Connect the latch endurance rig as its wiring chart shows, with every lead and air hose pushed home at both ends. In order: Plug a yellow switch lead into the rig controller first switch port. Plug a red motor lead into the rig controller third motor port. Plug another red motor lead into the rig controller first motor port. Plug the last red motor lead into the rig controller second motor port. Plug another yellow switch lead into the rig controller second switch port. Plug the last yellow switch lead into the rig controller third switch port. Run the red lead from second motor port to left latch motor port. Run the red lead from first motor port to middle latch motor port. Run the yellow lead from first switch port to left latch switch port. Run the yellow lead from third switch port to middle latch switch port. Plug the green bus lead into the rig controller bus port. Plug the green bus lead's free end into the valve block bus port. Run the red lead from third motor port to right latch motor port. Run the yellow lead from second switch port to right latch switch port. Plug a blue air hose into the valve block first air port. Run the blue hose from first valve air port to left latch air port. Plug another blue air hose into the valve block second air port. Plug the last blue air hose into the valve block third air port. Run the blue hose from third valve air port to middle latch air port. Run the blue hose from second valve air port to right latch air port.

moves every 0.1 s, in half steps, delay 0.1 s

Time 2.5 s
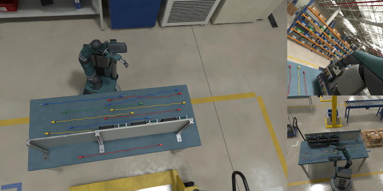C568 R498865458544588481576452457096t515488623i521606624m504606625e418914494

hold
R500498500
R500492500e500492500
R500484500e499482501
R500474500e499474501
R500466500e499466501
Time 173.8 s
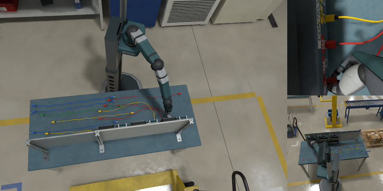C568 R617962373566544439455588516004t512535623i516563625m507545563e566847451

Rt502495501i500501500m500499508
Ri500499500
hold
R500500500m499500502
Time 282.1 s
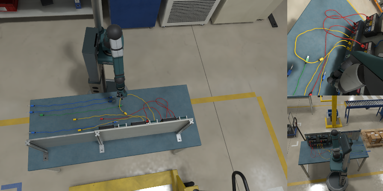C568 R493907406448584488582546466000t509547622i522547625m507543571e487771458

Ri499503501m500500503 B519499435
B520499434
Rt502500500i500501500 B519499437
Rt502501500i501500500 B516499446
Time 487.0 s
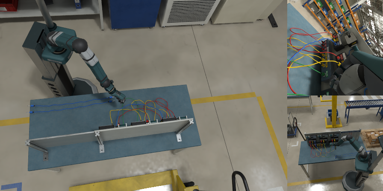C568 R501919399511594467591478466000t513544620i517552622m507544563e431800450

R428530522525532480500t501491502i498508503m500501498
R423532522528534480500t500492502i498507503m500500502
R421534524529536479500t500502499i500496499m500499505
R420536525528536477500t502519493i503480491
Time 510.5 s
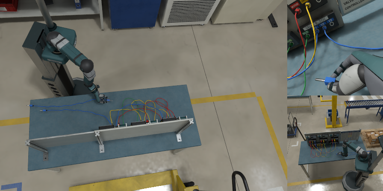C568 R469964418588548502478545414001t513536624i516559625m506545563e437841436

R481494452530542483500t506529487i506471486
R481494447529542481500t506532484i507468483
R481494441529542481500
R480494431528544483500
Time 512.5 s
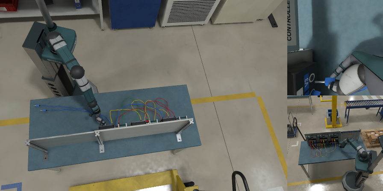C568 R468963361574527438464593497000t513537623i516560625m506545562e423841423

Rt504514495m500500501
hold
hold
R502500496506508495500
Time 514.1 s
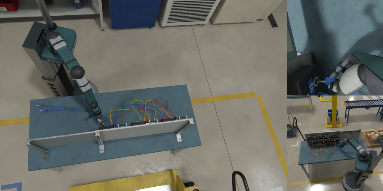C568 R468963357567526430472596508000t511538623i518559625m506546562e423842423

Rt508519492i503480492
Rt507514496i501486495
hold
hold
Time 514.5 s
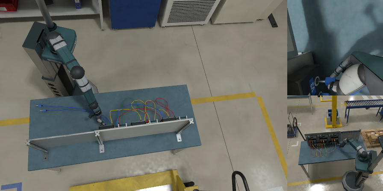C568 R469963356567525430472596508001t512537623i517560625m506546562e423842423

R499498499507498507500t505515495
R497496494509496513500
R499494484509496510500t506517494i503484494
R502496479507500507500t506515494i503485494
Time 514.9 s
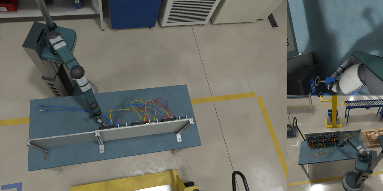C568 R468963356567531432468594511001t512537624i516560625m506546562e423841423

R502498485t506518493i503482493
Rt507520492i503478491
Rt508523490i504474488
Rt508527488i505472487
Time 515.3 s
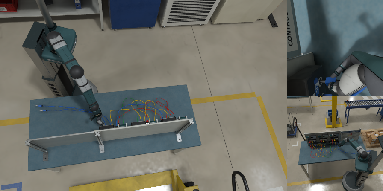C568 R468962354566535433465593514000t512537623i516560625m506546562e422841423

Rt509530485i507469484
Rt509531485i506468483
hold
R500500497t509528487i506471486
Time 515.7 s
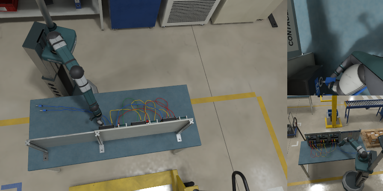C568 R468962353566535433465593514000t512538623i516560625m506546562e422841423

Rt510531484i507468483
hold
hold
R501500499t509527488i506472487
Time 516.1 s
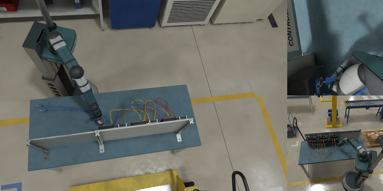C568 R468962353566535433465593514000t512538623i516560625m506546562e422841423

R501500501500500500500t508523490i504476489
Rt504511496i502488496
Rt499500500i499500500
Rt499498500i497502500
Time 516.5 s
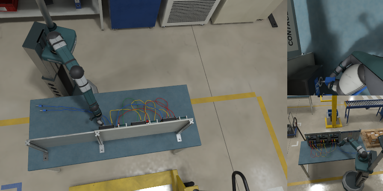C568 R469962354566535433465593514000t513538623i519560625m506546562e422841423

Rt500496500i499504500
Rt502489500i500508499m500499503
Rt503489501i499509500m500500504
R499500501t502493501i499505500m500500506
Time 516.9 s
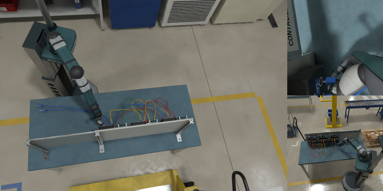C568 R469962353566535433465593514007t512533623i516565625m506545563e422841423

Rt502497500i499500500m500500506
R498504504496498498500t501499500i500498500m500500506
R498510510487494495500m500500502
R496514517479492492500m500500502
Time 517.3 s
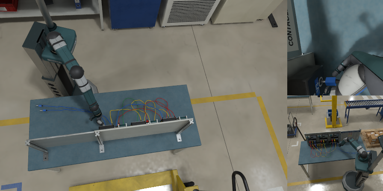C568 R468962354566534433465593512017t514525624i515570625m507545570e422841423

R496514520476492489500i500499500m500499503
R499506514481494491500t501504500i500495500
R501496507
R503492503i500495500
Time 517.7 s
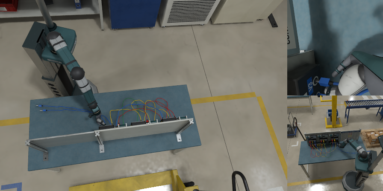C568 R468964357571520433470595497015t515526624i515568625m507544574e423845423

Rt500503500i500495500
Rt500503500i501495500
Rt500503500i501495500
Rt500503500i501495500
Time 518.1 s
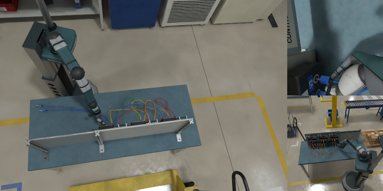C568 R468963357572519433471596496007t515530624i515561626m507544574e423845423

Rt500503500i500495500
Rt500503501i499500500
Rt500503500
Rt500504500
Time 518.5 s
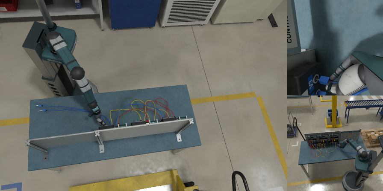C568 R468963358572519433471596496002t515533624i516557626m507544574e423845423

Rt500505500i500501500
Rt500505500
Rt500502499i501496499
Rt500505498i501490497m500500498
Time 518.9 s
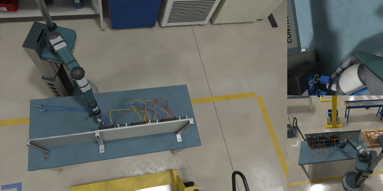C568 R468963357572519433471596496000t515537625i516560626m507544574e423845423

R500500497m500500497
R502496493506502503500t500506498i501492498m500500497
R503494486510504505500t501507498i502492498m500500497
R504492480510504505500t501508497i501491497m500500497
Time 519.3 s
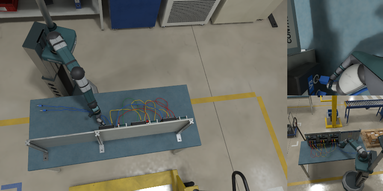C568 R468963357571520433470595498000t515537624i516557625m507544572e423844423

R504492475507502505500t501506498i501493497m500500497
R507494469504502504500m500500497
R509494465i501492498m500500499
R507496466
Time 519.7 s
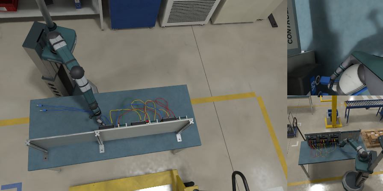C568 R469963356569528434467594504000t512538623i516558625m507544568e422843423

R504498480m500500501
hold
Rm500500501
hold
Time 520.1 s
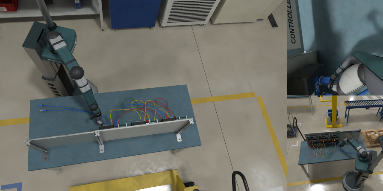C568 R469963353569528433466594504000t512538624i516558626m507544568e422843422

R502498493
R500500500500500500500
R500500500t503502499i501496498m500500502
Rt502495500i500503499
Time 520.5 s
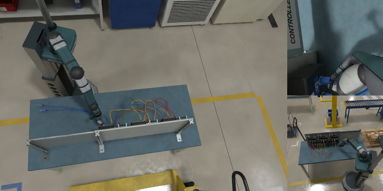C568 R469963354569528433466594505000t513538624i516557626m507544569e422843422

Rt502491501i499508500m500500502
Rt502491501i499508500m499500502
Ri499507500m499500502
Ri500503500m500500502
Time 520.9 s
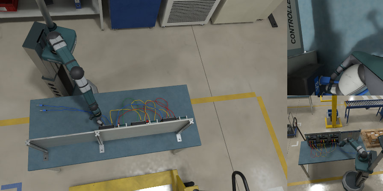C568 R469963353569528433466594504008t515530624i515563625m507544571e422843422

Ri500501500m500500502
hold
hold
R481492520
R459486541t500501500
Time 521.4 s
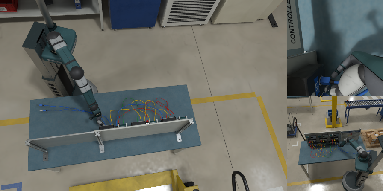C568 R469963353569528433466594504012t515528624i515566625m506544574e422843422

R435484538499502501500i500499500
R417490525497504503500i499500500
R403498507494506505500t500505499i500496499m500499499
R397502494494506508500t500501500i500501500m500499500
